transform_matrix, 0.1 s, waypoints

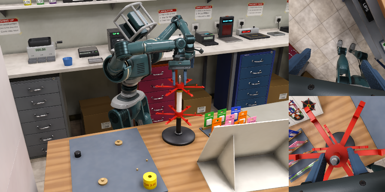R 487 -231 339, 18 -29 -94, -84 -55 1, 46. L 328 257 244, 0 0 -100, 0 -100 0, 110. Base. Camera 1074 -1483 907, -49 76 -42, 85 53 -3
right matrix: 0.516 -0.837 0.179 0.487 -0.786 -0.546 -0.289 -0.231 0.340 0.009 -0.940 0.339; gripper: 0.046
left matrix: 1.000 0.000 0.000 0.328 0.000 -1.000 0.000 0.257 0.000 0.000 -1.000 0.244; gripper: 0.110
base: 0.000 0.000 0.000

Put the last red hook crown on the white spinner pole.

right matrix: 0.513 -0.840 0.177 0.487 -0.789 -0.542 -0.290 -0.231 0.339 0.009 -0.941 0.327; gripper: 0.036
